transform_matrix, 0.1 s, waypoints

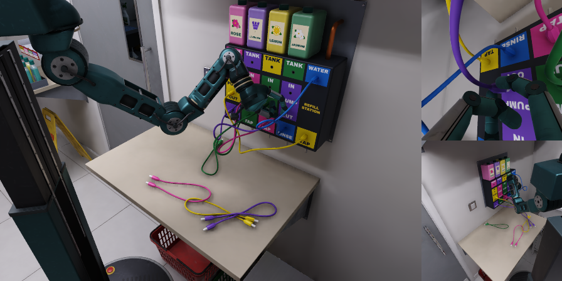R 688 -11 1228, 76 -6 -65, 39 84 38, 23, tips 0 29 106, 14 8 150, -12 7 149. Base. Camera 338 -815 1713, 12 82 -56, 99 -16 -2
matrix: -0.520 0.389 0.760 0.688 0.539 0.840 -0.061 -0.011 -0.662 0.378 -0.647 1.228; gripper: 0.023; thumb: 0.000 0.029 0.106; index: 0.014 0.008 0.150; middle: -0.012 0.007 0.149
base: 0.000 0.000 0.000

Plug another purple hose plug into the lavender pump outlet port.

matrix: -0.523 0.391 0.757 0.693 0.540 0.839 -0.060 -0.006 -0.659 0.378 -0.650 1.226; gripper: 0.008; thumb: 0.000 0.030 0.105; index: -0.008 -0.005 0.134; middle: 0.010 -0.006 0.134
